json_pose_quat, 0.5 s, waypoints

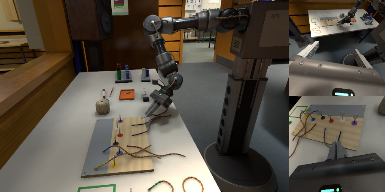R 339 -658 52, 45 -63 -63, -82 -57 0, 3. L 540 60 457, -21 -82 -53, -96 28 -7, 110. Camera 1092 -618 492, -91 -7 -42, -6 100 -2
{"right": {"position": [0.339, -0.658, 0.052], "rotation": [0.197, 0.801, -0.417, 0.381], "gripper": 0.003}, "left": {"position": [0.540, 0.060, 0.457], "rotation": [0.368, 0.511, -0.712, 0.312], "gripper": 0.110}}

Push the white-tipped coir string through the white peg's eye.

{"right": {"position": [0.366, -0.720, 0.049], "rotation": [0.253, 0.733, -0.521, 0.356], "gripper": 0.000}}
